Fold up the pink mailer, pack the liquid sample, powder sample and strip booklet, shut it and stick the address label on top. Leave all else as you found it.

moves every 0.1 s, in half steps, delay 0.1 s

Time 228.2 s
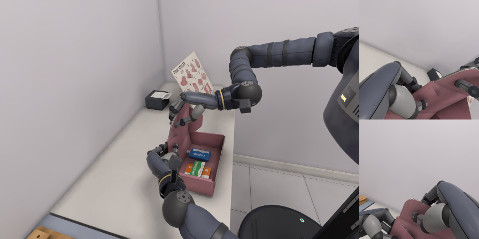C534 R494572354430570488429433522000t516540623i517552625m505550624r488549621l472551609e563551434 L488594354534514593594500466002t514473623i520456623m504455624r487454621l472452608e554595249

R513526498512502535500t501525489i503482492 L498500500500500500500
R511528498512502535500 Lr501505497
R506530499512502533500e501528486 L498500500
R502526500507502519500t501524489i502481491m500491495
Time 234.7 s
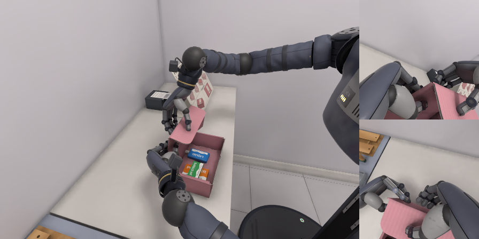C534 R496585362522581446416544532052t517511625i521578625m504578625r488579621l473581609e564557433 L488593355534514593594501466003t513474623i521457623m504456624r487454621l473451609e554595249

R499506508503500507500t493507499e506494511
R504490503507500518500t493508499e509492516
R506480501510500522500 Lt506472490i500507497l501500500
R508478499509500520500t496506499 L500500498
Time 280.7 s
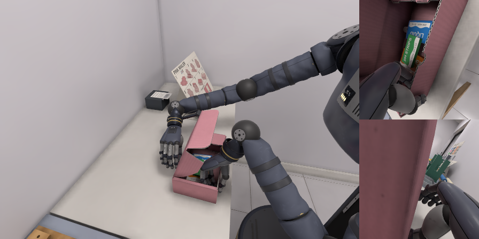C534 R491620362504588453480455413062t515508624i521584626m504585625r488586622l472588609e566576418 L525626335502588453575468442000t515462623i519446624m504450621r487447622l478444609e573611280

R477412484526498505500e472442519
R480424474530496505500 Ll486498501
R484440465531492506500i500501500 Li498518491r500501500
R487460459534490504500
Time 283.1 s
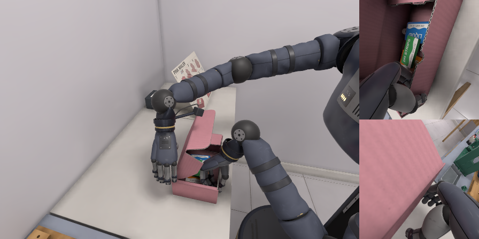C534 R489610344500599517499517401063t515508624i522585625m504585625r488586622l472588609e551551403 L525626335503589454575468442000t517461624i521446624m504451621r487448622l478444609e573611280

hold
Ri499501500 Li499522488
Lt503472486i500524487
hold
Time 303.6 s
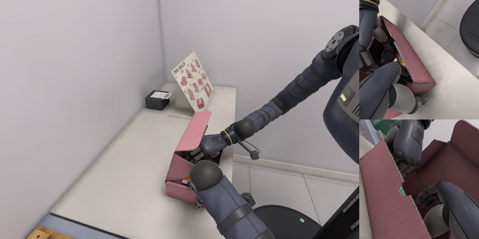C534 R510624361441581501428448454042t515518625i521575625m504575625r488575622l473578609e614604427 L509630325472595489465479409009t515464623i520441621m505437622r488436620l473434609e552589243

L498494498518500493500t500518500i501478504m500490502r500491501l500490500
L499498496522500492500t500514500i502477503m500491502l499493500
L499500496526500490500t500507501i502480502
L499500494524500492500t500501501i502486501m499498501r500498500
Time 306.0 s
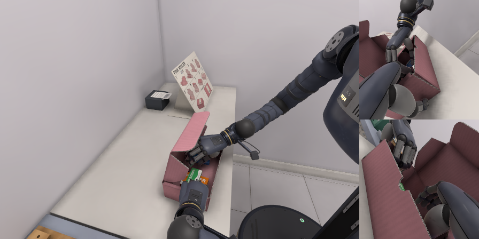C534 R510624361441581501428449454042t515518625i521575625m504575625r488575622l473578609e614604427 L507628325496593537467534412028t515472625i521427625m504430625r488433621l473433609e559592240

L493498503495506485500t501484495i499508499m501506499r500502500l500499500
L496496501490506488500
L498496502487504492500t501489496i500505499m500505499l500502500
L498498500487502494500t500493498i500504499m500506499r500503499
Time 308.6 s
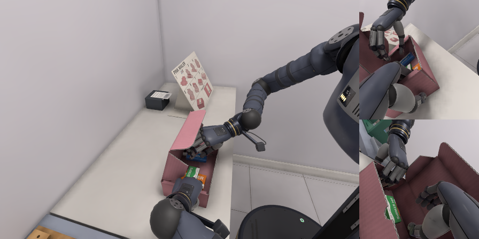C534 R513608357442581502426448457042t515518624i521575625m504575625r488575622l473578609e594588439 L506627325506597522465523409005t516459623i521439624m505440625r488437621l472436609e551589244

R545474443486530498500e491556423
R545488441484532497500e500562409
R539496440484534499500e504558399
R531500439484534501500e496542400
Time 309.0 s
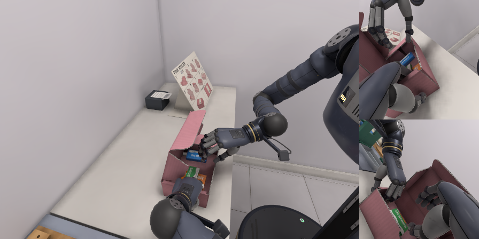C534 R522604345444582506418445482042t515518624i521575625m504575625r488575622l473578609e594600421 L506627325506597522465523409005t516459623i521439624m505440625r488437621l472436609e551589244

R517504438484532501500e491532401 Lt501491497i499506498m500508497l501501500
R505508438483530503500e498528400
R495514438483530505500e502522399
R489518437483530505500e493508405
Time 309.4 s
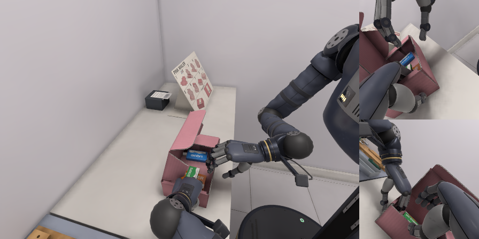C534 R524606331444582508418443509042t515518624i521575625m504575625r488575622l473578609e593606400 L506627325506597522465523409005t516459623i520439624m504440625r488437621l473436609e551589244

R485524450487526504500e481494427
R484532467491522503500e483492450
R489524484496514501500
hold
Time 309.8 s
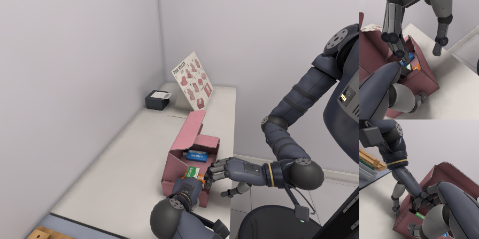C534 R521612323443582512423442526042t515518624i521575625m504575625r488575622l473578609e591605387 L506627325506597522465523409005t516459623i520439624m504440625r488437621l473437609e551589244

hold
hold
R498510502
R496516501 Lm500508496l499500500
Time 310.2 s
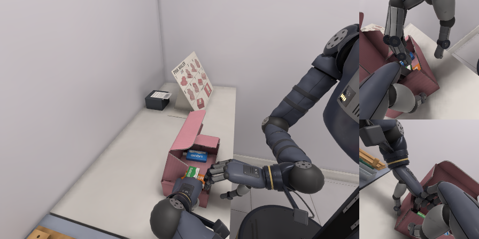C534 R521612324443582512423442526042t515518624i521575625m504575625r488575622l473578609e591605387 L506627325506597522465523409005t516459623i520439624m504440625r488437621l473437609e551589244

R496518501
R498514500 L498504500
R498512500 L498506500
R498512500 L500508500
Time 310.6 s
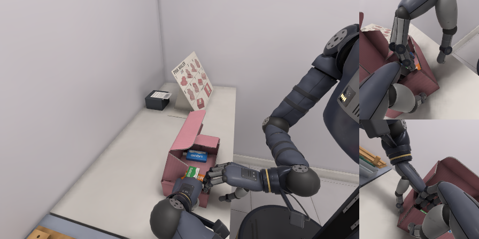C534 R521616324443582512423442526042t515518624i521575625m504575625r488575622l473578609e592606388 L506627325506597522465523409005t516459623i520439624m504440625r488437621l472436609e551589244

R500512500
R500514500i500499500 L498510500
R498516502 L498512500
R498518502i500496500 L498514500
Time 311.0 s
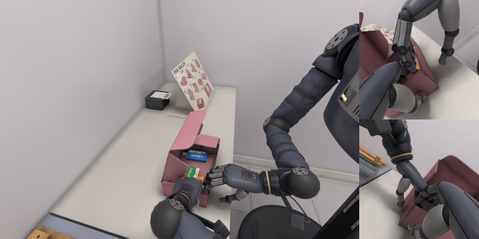C534 R521617323442581511423441526044t515518624i521579625m504575625r488575622l473578609e592606388 L506628325506597522465523409004t516459623i520439624m504440625r488437621l472436609e551589244

hold
Ri500494500 Lt501492498l500501500
R493514503i501492500
hold
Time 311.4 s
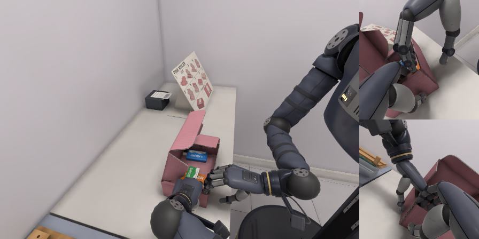C534 R521617323442580511424441526044t515518624i521579625m504575625r488575622l473578609e593606388 L506628325506597522465523409005t516459623i520439624m504440625r488437621l472437609e551590244

Ri501491500
Ri500490499
hold
Ri500489499
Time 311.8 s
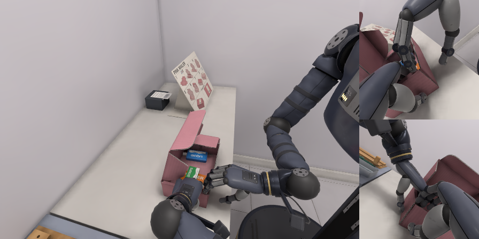C534 R521617323442580512424441526043t515518624i521578626m504575625r488575622l473578609e592606388 L506628325506597522465523409005t516459623i520439624m504440625r488437621l472437609e551590244

hold
R496516501501500494500i500489499
R496518501508500491500i500488499 L498512500
R496522501512500490500
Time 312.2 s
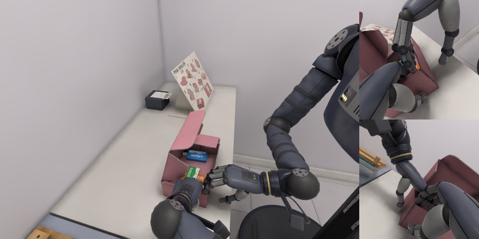C534 R521617324442580513424441525043t515518624i521578626m504575625r488575622l473578609e592606387 L506628325506597522465523409005t515460623i520439624m504440625r488437621l472437609e551590244

R496526501514500490500i500487498 L498514500
R496528501514500488500i500486498
R493532503515500486500i500485498 L498514500
R493534503513500486500i500483498 L498516500
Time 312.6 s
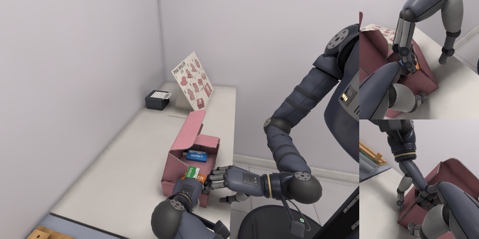C534 R521617323444580521422440520044t515518624i520580625m504575625r488575622l473578609e591605385 L506628325505597522465523409005t515460623i520439624m504440625r488437621l472437609e552590244

Ri501482498 L498516500498500498500
R493532505504500489500i501480498
Ri501478497
Ri501477497
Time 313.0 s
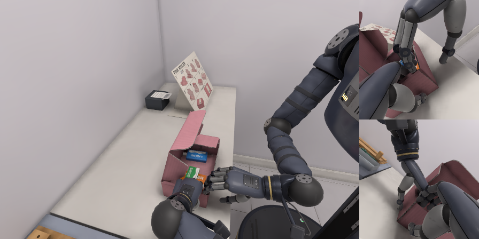C534 R522618323444579523422440518045t515519624i520581625m504575625r488575622l473578609e591605385 L506628325506597522465523409005t515460623i520440624m504440625r488437621l472437609e551590244

R491528506i501476497
R493518505i501475496
R495508505i501475496e493496503
R497498504i501475495e491496503
R500492502i500477495e494496501
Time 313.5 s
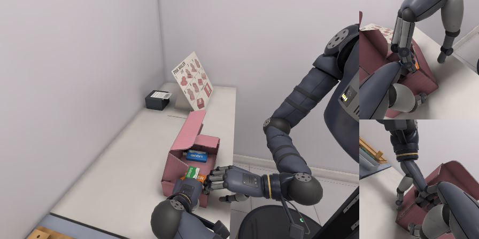C534 R521616324445580524421441518042t515519624i522575626m504575625r488575622l473578609e589604385 L506628325506597522465523409005t516460623i520440624m504440624r488437621l472437609e551590244

R504490501
R504490503i499487496
R499492504i499507502
Ri500517504
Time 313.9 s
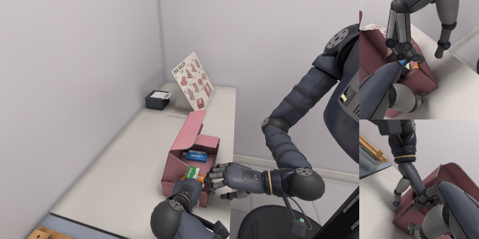C534 R522614324447582524420443518032t515519624i522555621m504575625r488575622l473578609e589604385 L506629325506597522465523409005t516460623i520440624m504440624r488437621l472437609e551590244

Ri499518503
Ri500511501
hold
hold
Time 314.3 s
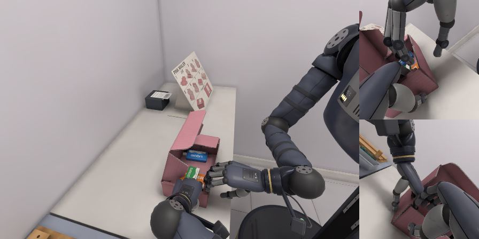C534 R522613325448582524419443518042t515519624i521574625m504575625r488575622l473578609e589604385 L506629325506597522465523409005t516460623i520440624m504440624r488437621l472437609e551590244

hold
R496502499
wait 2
R498502500
R496510499
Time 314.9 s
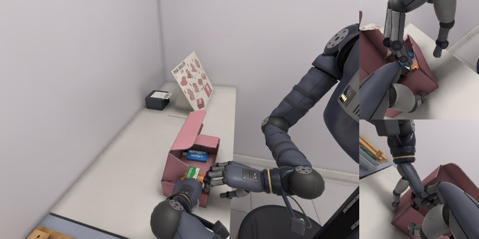C534 R521614324448582524419443518042t515519624i521575625m504575625r488575622l473578609e589604385 L506629325506597522465523409005t516460623i520440624m504440624r488437621l472437609e552590244

R496516499
R496520501
R496520501
R496520501
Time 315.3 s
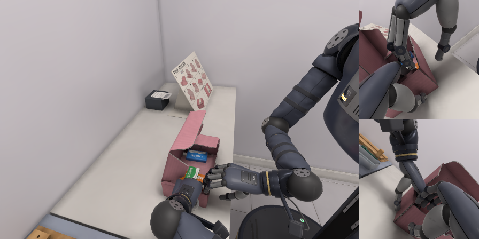C534 R521616324447582524420443518042t515519624i521575625m504575625r488575622l473578609e590604385 L506629325506597522465523409005t516460623i520440624m504440624r488437621l472437609e552590244

R496526501i500499501
R495532503
R495536503i500495501
R495536505i501492500
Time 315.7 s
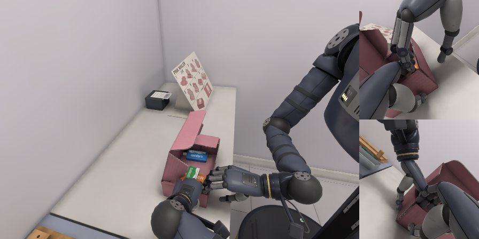C534 R522617324445580523421441518045t515518624i520582625m504575625r488575622l473578609e591605385 L506629325506597522465523409005t515460623i520440624m504440624r488437621l472437609e551590245

R493536507i501489500
Ri501486500
R490534508i501483499m500498500
Ri502481499
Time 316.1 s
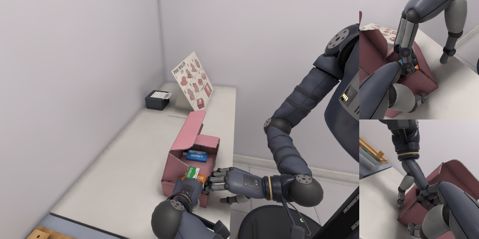C534 R522618323444579523422440518048t515518624i520585625m504577625r488575622l473578609e591605385 L506629325506597522465523409005t515460623i520440624m504440624r488437621l472437609e551590245

Ri502479499
Ri502478498m500497500 Lt501491497i500507498l500501500
Ri501476498
R491534506i501475498
R491530506i501473497
R493516507i500472497
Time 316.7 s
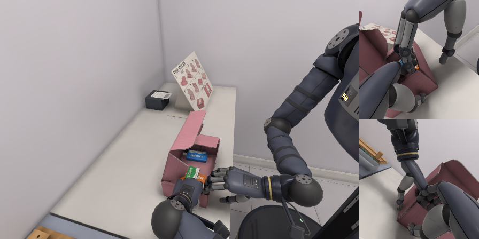C534 R522618324443579523423439518045t515518624i521582626m504575625r488575622l473578609e591605385 L506629325506597522465523409005t515460623i520440624m504441624r488437621l472437609e551590245

R495502505i500472496e491496503
R500488502i499473495m500501500
R510476502i499476494
R529468507 L500510498
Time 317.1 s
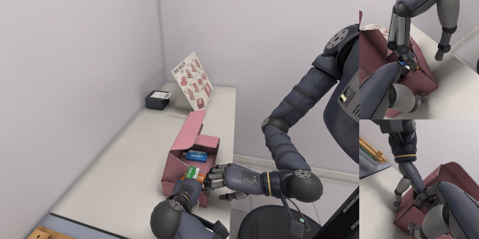C534 R522614324447581524420443518033t515518624i521558623m504575625r488575622l473578609e589604385 L506629325506597522465523409005t516460623i521440624m504440624r488437621l472437609e551590244

R543464520501500496500i500508502 L498508498
R543472546502498488500i500519504 L498506500
R536484571504498480500i500519504e527514552 L500504500
R532488585504498478500e555524546 L506504503500498500500
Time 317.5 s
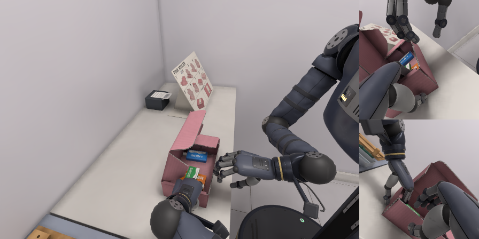C534 R531608334453585524415449516039t515518624i521570625m504575625r488575622l473578609e593606392 L506628325506597522465523409005t516460623i520440624m504440625r488437621l472437609e551590244

R529490587504498478500i500505500e559522543 L513504508500496500500
R526490584506498479500 L520504512500496498500m501507498l501502500
R515494584509496475500 L524504514500496498500
R496498579511494472500 L523506516500494500500
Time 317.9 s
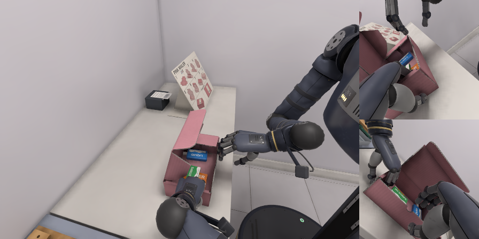C534 R537606352468591527408464512042t515518624i521575625m504575625r488575622l473578609e602609403 L509628327506597522468523408005t516461624i520440624m504441625r488437621l473439609e553591243

R483502572512494470500 L523506516
R476504565514494470500 L520504514500496500500
R476504557513494474500e474482532 L518506511
R484502534507496485500
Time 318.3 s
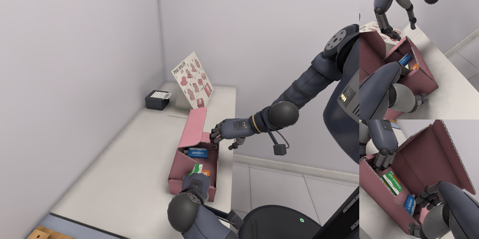C534 R533607367486593534401484505042t515518624i521575625m504575625r488575622l473578609e598606410 L513628330505597522471522407005t516461624i520440624m505442625r488437621l473439609e556592242

L506504503500500498500
Lt499489496m500505498l500501500
hold
hold
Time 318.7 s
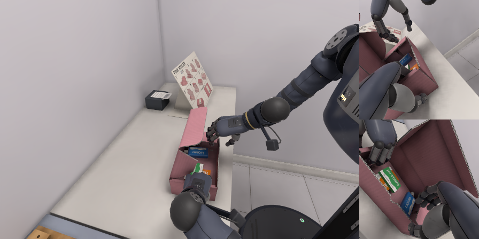C534 R533607368488593535401486504042t515518624i521575625m504575625r488575622l473578609e597605411 L514628330505597522471523407005t515461624i520440624m504442625r488437621l473440609e556592242

hold
R502502500
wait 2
R498500502502498500500t500499500i500501500m500502500r500502500l500501500
R492498497506486503500t500490500i500509500m500510500r500510500l500509500
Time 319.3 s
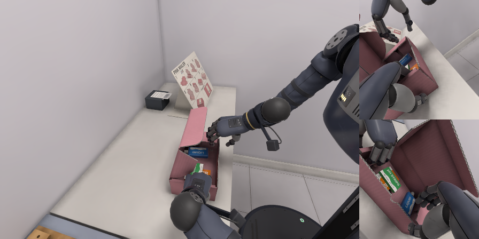C534 R533607368488593535401486504042t515518624i521575625m504575625r488575622l473578609e597605411 L514628330505597522471523407005t515461624i520440624m504442625r488437621l473440609e556592242

R487496494509472506500t500482500i500518500m500517500r500515500l500516498
R483494493511466508500t500478501i500524500m500524500r500520500l499520495
R483492493513466508500t500479499i500520499m500522500r500520499l499517493
R483494491513466508500t500486498
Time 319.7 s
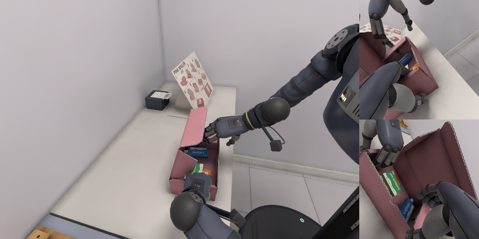C534 R530606367477589538403482483085t515498625i521598626m504597626r488594622l472597606e597603418 L514628330505597522471523407005t515461624i520440624m504442625r488437621l473440609e556592242

R483494493511464508500i500505499r500508499
R483496493511464508500r500504500
R483494493511466508500
R483494493511466508500
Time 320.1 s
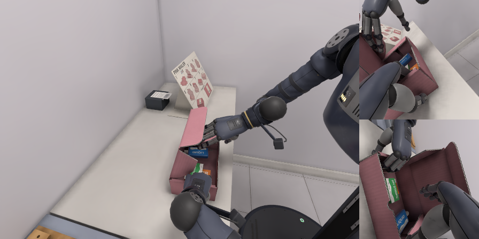C534 R525604365461584538412479457096t515488623i521606624m504606626r487606621l472601604e596599426 L514628330505597522471523407005t515461624i520440624m504442625r488437621l473440609e556592242

R481496494511466508500e496470544
R479504494510466510500e498470544
R476514496508466510500
R470528497506466509500
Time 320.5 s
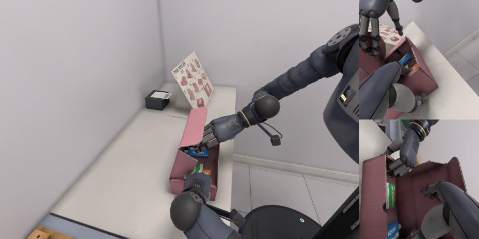C534 R521604363447578533428478434096t515488623i521606624m504606626r487607622l472601604e596593435 L514628330505597522471523407005t515461623i520440624m504442625r488437621l473440609e556592242

R466538498506468511500
R464546500504472511500
R465548502501478508500
R470544507499486506500
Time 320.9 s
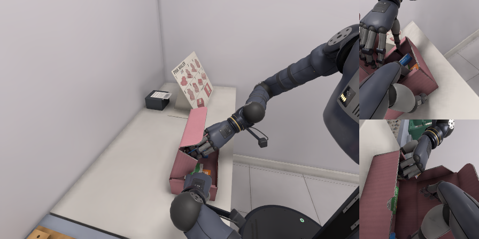C534 R513612362435572523446477419096t515488623i521606624m504606626r487607622l472602604e598590440 L514628330505597522471523407005t515461623i520440624m504442625r488437621l473440609e556592242

R476540512500494502500
R480534519
R486526524
R495516530
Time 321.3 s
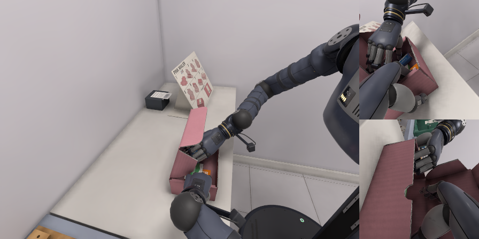C534 R508620365433571520450476417096t515488623i521606624m504606626r487607622l472602604e599589441 L514628330505597522471523407005t515461623i520440624m504442625r488437621l473440609e556592242

R505506531
R504502521
hold
R500500502
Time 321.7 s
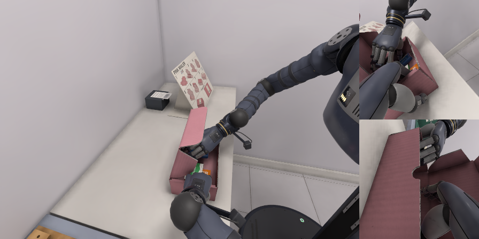C534 R508622370433571520450476417096t515488623i521606624m504606626r487607622l472602604e602588443 L514628330505597522471522407005t515461623i520440624m504442625r488437621l473440609e556592242

hold
hold
R503500509
R505500517
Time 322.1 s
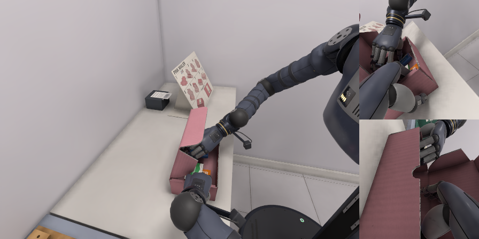C534 R508621370433571520450476417096t515488623i521606624m504606626r487607622l472602603e602588444 L514628330505597522471523407005t515461623i520440624m504442625r488437621l473440609e556592242

R508500524 Lt501490496l500501500
R508502526
R505508519
R502510513t500497499
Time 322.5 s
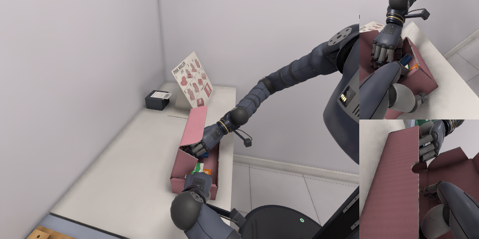C534 R509621374433571520450476417096t515490624i521606624m504606626r487607622l472602603e604587446 L514628331505597522471523407005t516460623i520439624m504441625r488437621l473439610e556592243

R501510508
R499510506t500497499
hold
Rt501496498 L498504498
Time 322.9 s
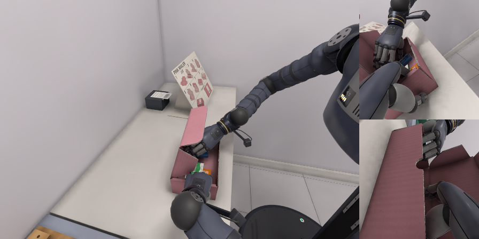C534 R509623375433571520450476417096t514489623i521606624m504606626r487607622l472603603e605587446 L514628331505597522471523407005t516460623i520439624m504441625r488437621l473440610e556592243

R499506504
hold
Rt503496499 Lt500492497i500508497m500507497l500502499
Rt504497499
